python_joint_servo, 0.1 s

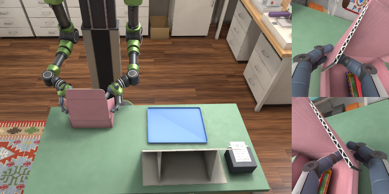R joints 13 -22 104 85 -71 26, 477 -104 980, 84 32 -44, 20 -94 -29, 8, tips 0 2 140, 12 21 149, -12 33 145. L joints -1 -23 107 84 -58 28, 479 107 982, 84 -34 -42, -22 -92 31, 7, tips 0 -3 140, 12 -22 149, -12 -34 146. Torso joints 749. Base. Camera 1308 270 1971, -68 4 -74, 4 100 1
right.servo_j([0.226, -0.384, 1.820, 1.482, -1.242, 0.452])
right.gripper.move(0.008)
right.move_thumb(0.000, 0.002, 0.140)
right.move_index(0.012, 0.021, 0.149)
right.move_middle(-0.012, 0.033, 0.145)
left.servo_j([-0.011, -0.398, 1.860, 1.466, -1.020, 0.487])
left.gripper.move(0.007)
left.move_thumb(0.000, -0.003, 0.140)
left.move_index(0.012, -0.022, 0.149)
left.move_middle(-0.012, -0.034, 0.146)
torso.move(0.749)
base.move(0.000, 0.000, 0.000)

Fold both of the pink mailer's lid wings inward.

right.servo_j([0.224, -0.358, 1.946, 1.361, -1.273, 0.851])
right.gripper.move(0.043)
right.move_thumb(0.000, -0.026, 0.144)
right.move_index(0.012, 0.032, 0.147)
right.move_middle(-0.012, 0.048, 0.146)
left.servo_j([-0.007, -0.360, 1.983, 1.278, -1.083, 0.923])
left.gripper.move(0.043)
left.move_thumb(0.000, 0.025, 0.144)
left.move_index(0.012, -0.033, 0.147)
left.move_middle(-0.012, -0.050, 0.146)
